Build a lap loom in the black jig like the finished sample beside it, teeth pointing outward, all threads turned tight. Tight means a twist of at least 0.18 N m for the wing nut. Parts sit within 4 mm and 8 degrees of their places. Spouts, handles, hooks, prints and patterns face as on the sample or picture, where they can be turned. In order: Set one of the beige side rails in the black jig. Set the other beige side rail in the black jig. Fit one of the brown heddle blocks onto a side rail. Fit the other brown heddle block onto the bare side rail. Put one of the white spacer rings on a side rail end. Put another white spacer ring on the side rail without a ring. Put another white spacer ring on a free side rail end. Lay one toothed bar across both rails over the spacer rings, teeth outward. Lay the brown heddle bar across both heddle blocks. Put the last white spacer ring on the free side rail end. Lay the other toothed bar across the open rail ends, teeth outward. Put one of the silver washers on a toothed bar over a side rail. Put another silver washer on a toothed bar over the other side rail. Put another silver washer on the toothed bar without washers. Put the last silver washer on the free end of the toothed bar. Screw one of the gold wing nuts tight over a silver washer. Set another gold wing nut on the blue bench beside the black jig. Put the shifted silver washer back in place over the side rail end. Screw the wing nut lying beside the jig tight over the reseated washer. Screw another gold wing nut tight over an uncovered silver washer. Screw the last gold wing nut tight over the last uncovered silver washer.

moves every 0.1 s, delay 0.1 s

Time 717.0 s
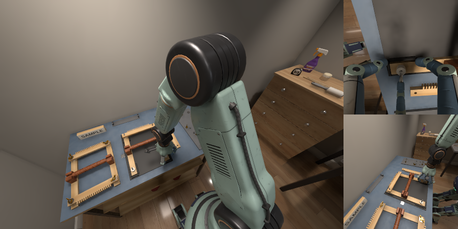C548 R490670325500600501519499598065t500461646i537521646m466520647e513527299

R500487500
R500479500
R500473501
R501474506500504500500
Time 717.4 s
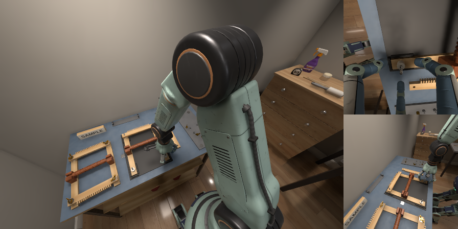C548 R490663325500600501519499598063t500461646i535520647m466520647e516524296

R502479512500508500500
R504486525500515500500
R506491536500522500500
R508495543500527500500
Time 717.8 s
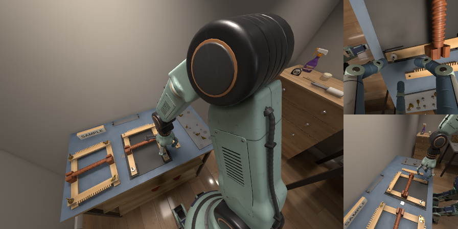C548 R491655333499600501536499593063t500461646i535520647m466520647e521520292

R509499546500529500500
R509501547500530500500
R508503547500529499500
R508508544501527499500
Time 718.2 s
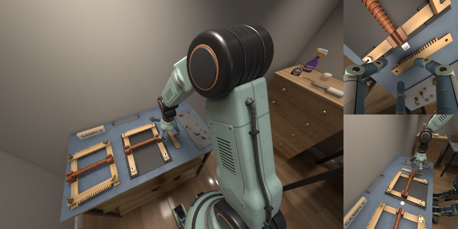C548 R495654352499600500571501570063t500461646i535520647m466520647e522525301

R507513540501525500500
R505519529501518500500
R503523518501511500500
R502521508501505500500
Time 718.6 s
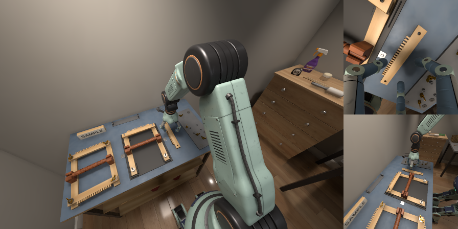C548 R498661367500600500590500544063t500461646i535520647m466520647e521533312

R500516502
R500508500
hold
R500500499
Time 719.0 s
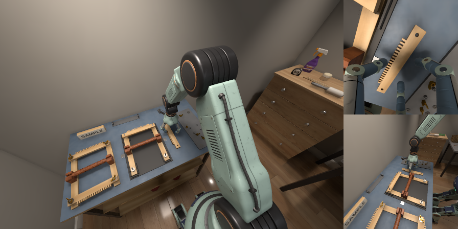C548 R498666369500600501591500541063t500461646i535520647m466520647e520538316

hold
hold
hold
R500505500
R500511500
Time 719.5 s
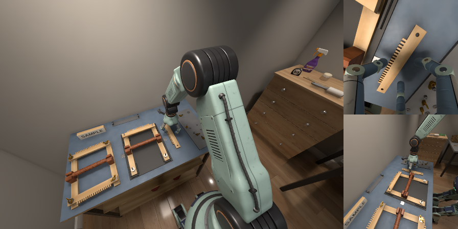C548 R498666368500600501591500541063t500461646i535520647m466520647e520537316

R500515500
R500515500
R500513500
R500510501
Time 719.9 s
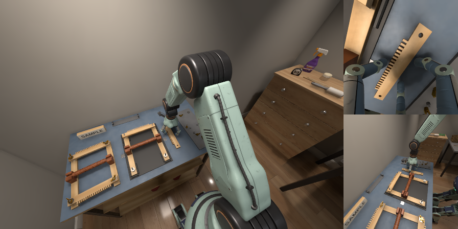C548 R498673368500600501591500541063t500461646i535520647m466520647e519541319

R500506500
hold
hold
Rt500504500i495497500m504497500
hold
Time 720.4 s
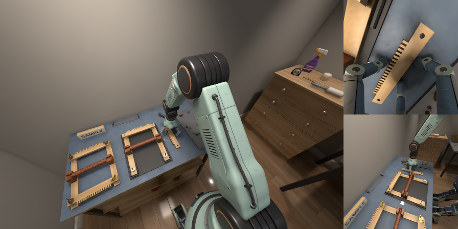C548 R498675369500600501591500541063t500461646i535520647m466520646e518542320

Rt500504500
Rt500504500i495497500m504498500
Rt500504500i495497500m504498500
Rt500499500m504498500
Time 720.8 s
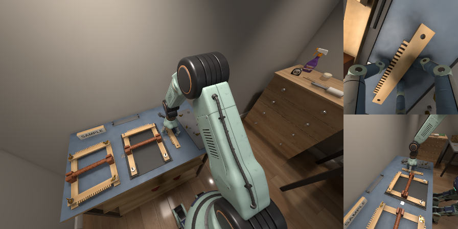C548 R498674369500600501591500541054t500466646i531518647m470517647e518542320

Rt500499500i495497500m499500500
Ri495497500m499500500
Ri495497500
Ri494497499
Ri494496499
Ri494496499
hold
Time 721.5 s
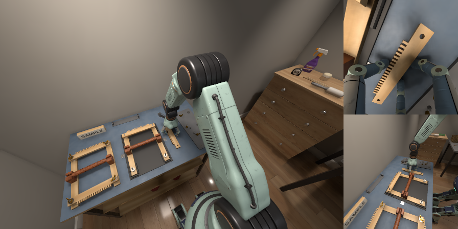C548 R498674369500600502591500541052t500464647i527516647m470517647e518542320

Rt500502499i498498499m503498499
Rt500506499i494496498m507496498
Rt500509498i491494496m510494497
R500498499
R500491500t500509498i493493497m505495498
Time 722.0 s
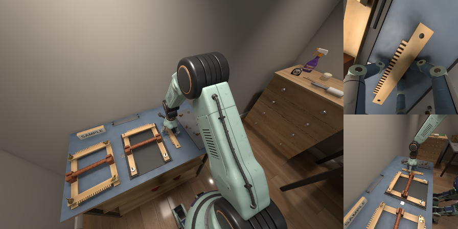C548 R498675368500600501591500541045t500465646i523515646m475516645e518542320

R500482500t500510498i496493499
R500473500t500509498i498493499m501495499
R499468499500499500500
R497468496499497500500
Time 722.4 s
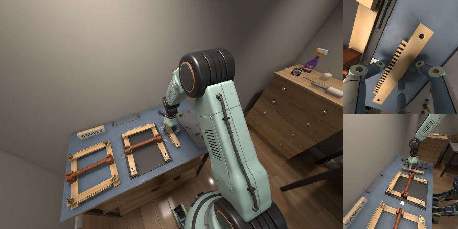C548 R498668368500600501591500542042t500465647i520515646m478515645e520538317

R494473490499492500500i498492498m501494499
R489480482500485500500
R485486475500479499500
R482491471499476499500i499492498m500494499
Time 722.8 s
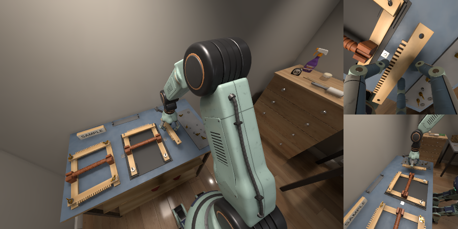C548 R495656364499600501585500553042t500465647i521514646m477514645e521531309

R480496469499474500500
R480499468499473500500
R481500468499473500500
R481500468499473500500t500510497i500492499m499494500
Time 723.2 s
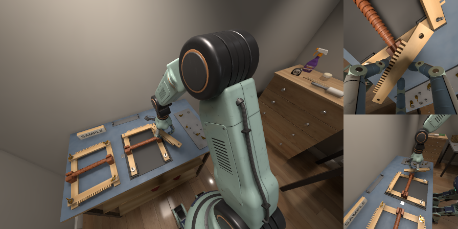C548 R487654351500600501559499581042t500464647i521514645m477514645e518527302

R480500468500473500500
R480500469500473500500
R480499468499473499500
R480499468499473499500
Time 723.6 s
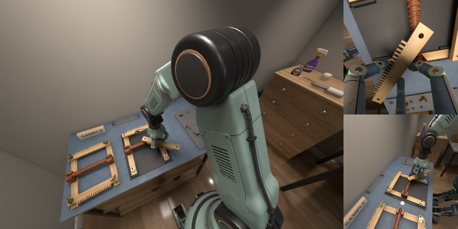C548 R479654337501600501523499597042t500464647i521513646m477513645e515524295

R481500469500474500500
R481500469500474500500
R482501470499475500500
R484503475499479500500
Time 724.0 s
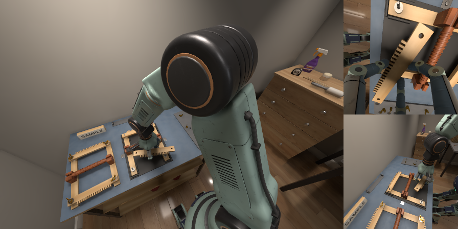C548 R470654323502600502482498598042t500464647i521513646m477513646e512523290

R489506482500485500500
R494509489500491500500
R497509495499496500500
hold
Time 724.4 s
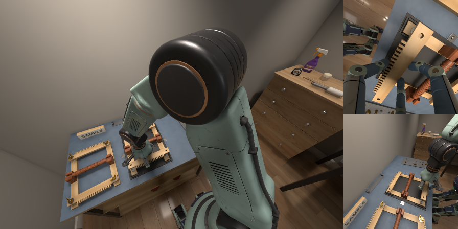C548 R465656315502600502459498591042t500464647i521513646m477513646e508523287

R500501500
hold
hold
R499503501499500500500
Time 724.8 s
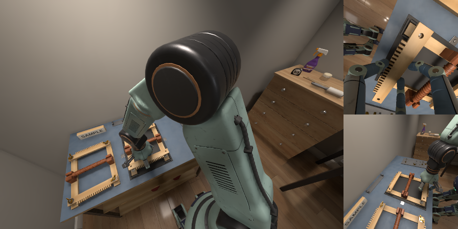C548 R465657314502600501459499591042t500464647i521513646m477513646e507524288

R498507501497500499500
R498509501
R499510500
R500509500
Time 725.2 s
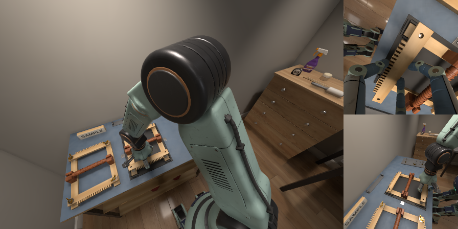C548 R464660315503600499459502591042t500464647i521513646m477513646e505526290

R501509500
R500509500
R500509500
R500509500
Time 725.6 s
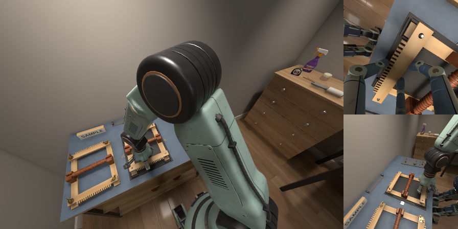C548 R464665315503600499459502591042t500464647i521513646m477513646e503528292

R500508500
R500505500
hold
hold
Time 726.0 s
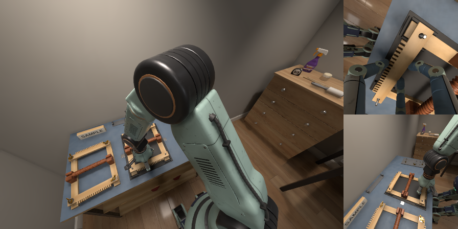C548 R464667315502600499459502591042t500464647i521513645m477513645e501530293

Rt500506499i500497500m500497500
Rt500499500i499500500m500499500
Rt500498500i502501500m498501500
Rt500496500i504502500m496502500
Rt500495499i512506500m490505500
Rt500495500i512506501m491505501
Rt500500499i509504501
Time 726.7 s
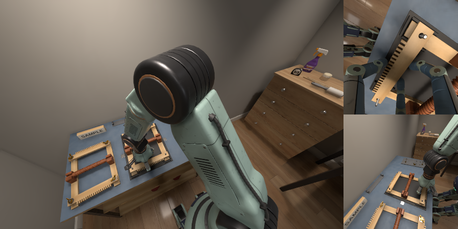C548 R464667315502600499459502591051t500459647i525516646m473515646e501530293

Rt500503500
R500498500t500504500
R500494500
R500488500
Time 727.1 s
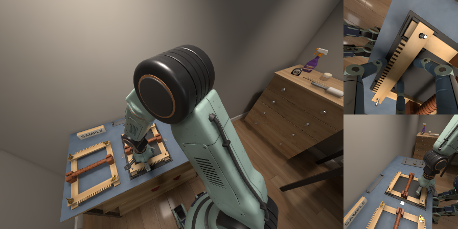C548 R464667315502600499459502591062t500460646i533519647m467519646e501530293

R500483500
R500482500
R500486500
R500492500
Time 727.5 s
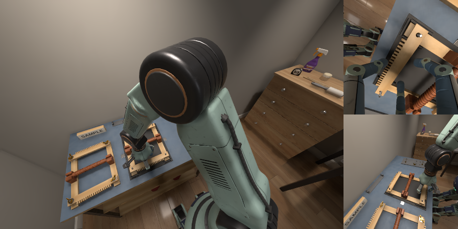C548 R464661315502600499459502591061t500461647i533519647m467519646e505526290

R500496500
hold
hold
hold
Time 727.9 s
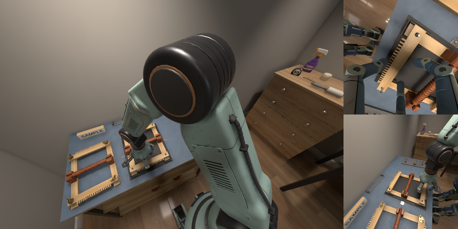C548 R464658315502600499459502591061t500461647i533519647m467519646e506525289

Rt500498501i502501501m497502501
Rt500487503i511506503m489507503
Rt500473503i524514503m476514503
Rt500467501i532518500m468518500
Rt500471498i528516497m473516497
Rt500483497
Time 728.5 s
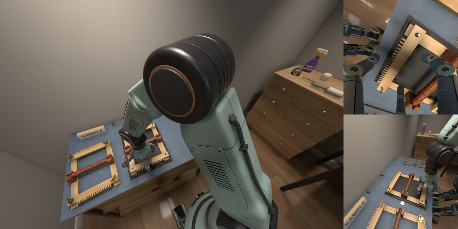C548 R464658315502600499459502591110t500436650i554532650m445532650e506525289

Rt500491497
Ri502501499
hold
Rm499500500
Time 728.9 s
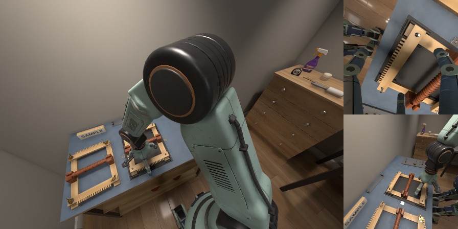C548 R464658315502600499459502591142t500419647i571541647m430541647e506525289

R503500502500501500500t500513500i490494500m510494500
R510500504500502500500
R518500506500504500500t500511500i491495500m509494500
R524500508500505500500t500507499i492495499m508495499
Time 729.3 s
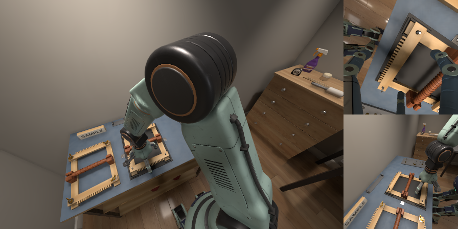C548 R466658315502600499460502592129t500428647i563536647m437536647e507525290

R527500509500506500500t500505500i491495500m509495500
R528500509500506500500t500505500i491495500m509495500
R529500509500506500500t500506500i490494500m510494500
R529499510500506500500t500507500i490495500m510494500
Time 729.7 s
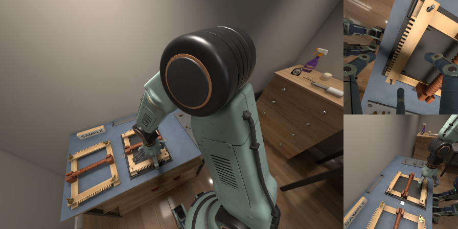C548 R477659319502600498468502595109t500436647i553531647m447531647e512523291

R528499510501506500500t500508500i490495500m510494500
R528500509501507500500t500508500i490494499m510494498
R528500509500506500500t500508500i490494495m510494494
R528500510500506500500t500508500i490494491m510494490
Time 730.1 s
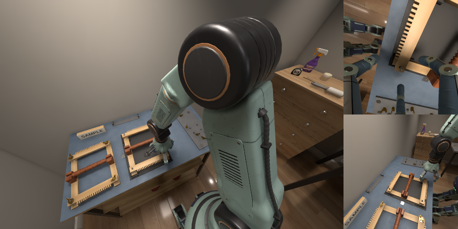C548 R490658323501600499477501597085t500445647i542524647m459524647e519521292

R528500510501506500500t500508500i489493487m511494488
R528500510501506500500t500512494i490494490m510494491
R528500510500506500500t500512491i491494494m510495495
R528500509500506500500t500512488i497498498m503499498
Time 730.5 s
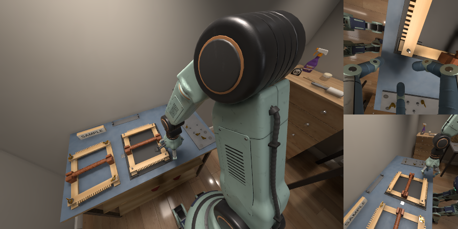C548 R502658328500600499486501599056t500456646i528516634m472516634e524520293

R529500509500506499500t500512491i495497500m504498500
R528499509501506499500
R528499510501506500500t500507498i497499500
R528500510500506500500t500505500
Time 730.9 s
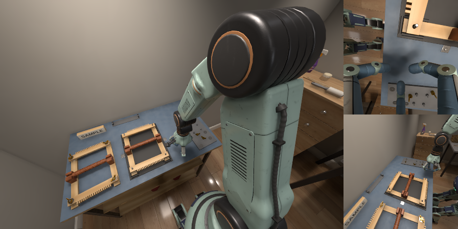C548 R514658332500600499495501600037t500471633i522512633m478513633e529519294

R529501510500507500500t500495502i497498498m504498498
R528501510501506500500t500495501i500500499m500499500
R528501510501506499500t500502499
R527502509500506499500i501501501
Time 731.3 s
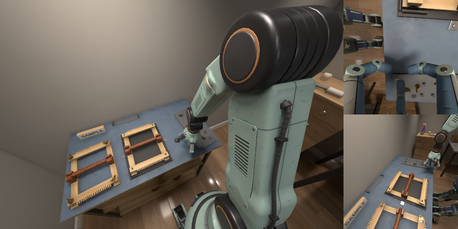C548 R527658336499600500504500600034t500470634i520511632m480512632e534519296

R528504509500506500500
R527506509501506500500
R526510509501506500500
R523515508500505499500
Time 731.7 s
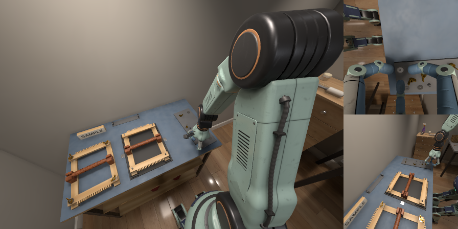C548 R539660340499600501513500599032t500476633i521512633m479511633e539520299

R518518506500504499500
R510517504
R504513501
R501506500
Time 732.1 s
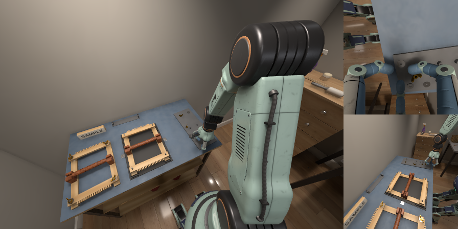C548 R546667343500600500519500598032t500476633i521512633m479511633e542525307

hold
hold
R500505500
R500511500
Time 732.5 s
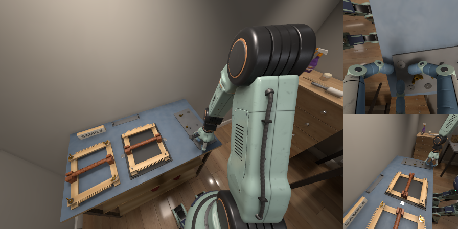C548 R547668343500600501519499598032t500476633i521512633m479512633e542526309

R499515501500501500500
R499515501
R500513500
R500510500501500500500
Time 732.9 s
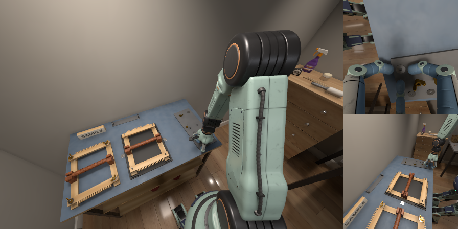C548 R547674343500600501520499598032t500476633i521512633m479512633e542530313

R500506500
hold
R500501500m500501500
hold
Rt500504500i496497500m504498500
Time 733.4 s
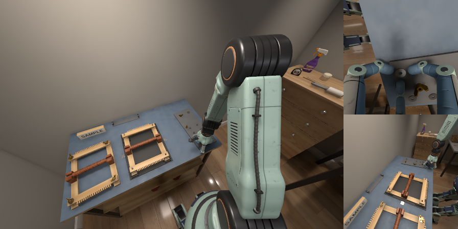C548 R547677343500600501520499598032t500476632i521512632m479512632e542532316

Rt500505500
Rm504498500
Rt500504500i496498500m504498500
Ri496498500m504498500
Rt500503500i496498500m504498500
